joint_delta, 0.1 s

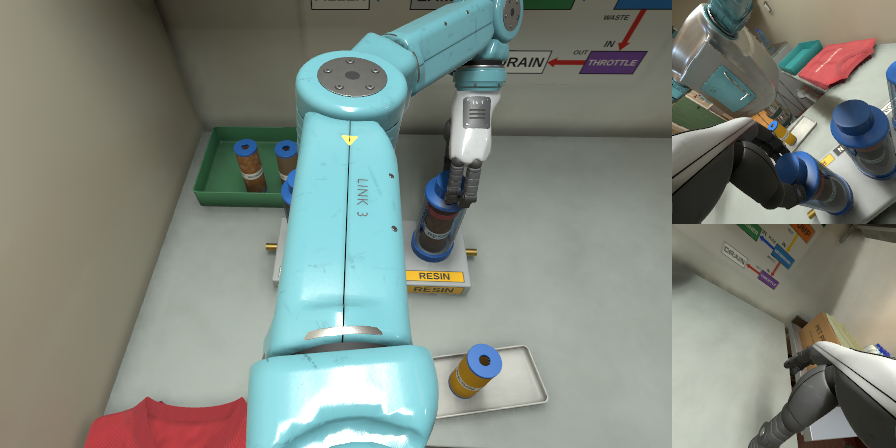R joints 95 37 -89 124 54 -89 87, 460 -105 258, 0 0 -100, 100 0 0, 96, tips 15 -12 123, 21 106 124, 4 106 125. L joints 92 37 -93 50 117 -112 -133, 490 329 215, 0 0 -100, 87 50 0, 41, tips 15 -18 125, 21 -74 126, 4 -74 125. Torso joints 350. Base. Camera 71 256 671, 48 32 -82, 53 -85 -2

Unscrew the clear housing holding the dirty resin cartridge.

L501538496527547557604482t502477495i500513497m500505499 B500500500
